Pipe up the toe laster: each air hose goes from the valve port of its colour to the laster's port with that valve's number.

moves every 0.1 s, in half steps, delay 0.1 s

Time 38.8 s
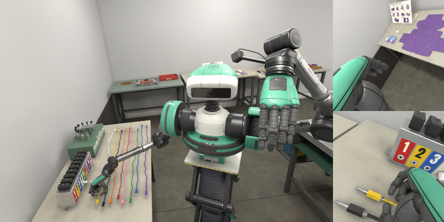C524 R376735472502594466400500494007t518531606i518563608m507544574r490540566l478539559e474678529 L556568355500600500543500590096t515512623i521394624m504394625r487393622l472396602e620584384

R493532490
R497526495
R499516498
R500508500
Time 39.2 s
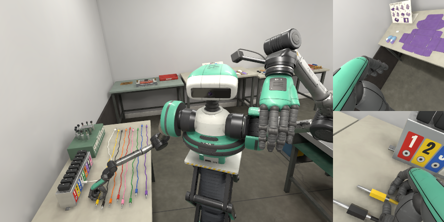C524 R375740470502594466400500494008t518531607i518563608m507544574r490540566l478539559e473679527 L556568355500600500543500590096t515512623i521394624m504394625r487393622l472396602e620584384

Rt500501500
hold
hold
Rt499505500i500495500
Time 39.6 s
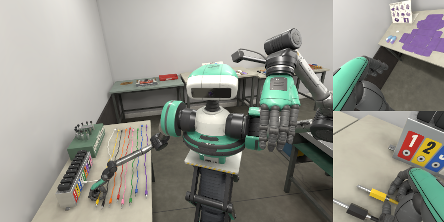C524 R375740470502594466400500494008t518530607i518563608m507544574r490540566l478539559e472679526 L556568355500600500543500590096t515512623i521394624m504394625r487393622l472396602e620584384

Rt500505500
Ri501495500
Rt500504499i501494499
Ri501495500
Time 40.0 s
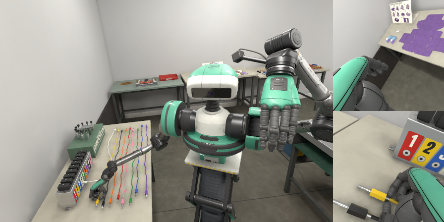C524 R375740470502594466400500494003t518533607i519557608m507544574r490540566l478539559e472679526 L556568355500600500543500590096t515512623i521394624m504394625r487393622l472396602e620584384

Rt499504499i500495500
Rt500502500i499500500
Rt501511494i502490493m500500498r500500498l501500499
Rt503522486i505480485m500500497r500500497l501500497
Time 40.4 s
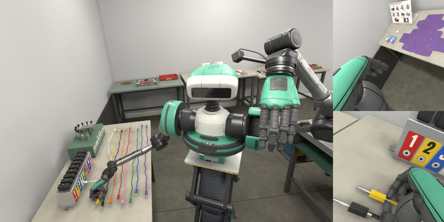C524 R375740470502594466400500494000t518534607i519554608m507544574r490540566l478539559e472679526 L556568355500600500543500590096t515512623i521394624m504394625r487393622l472396602e620584384

Rt504529479i507475478m500500497
R500500500i506476479m500500497r500500497
R500490500m500500497r500500497l500500498
R500478500m500500497l501500498
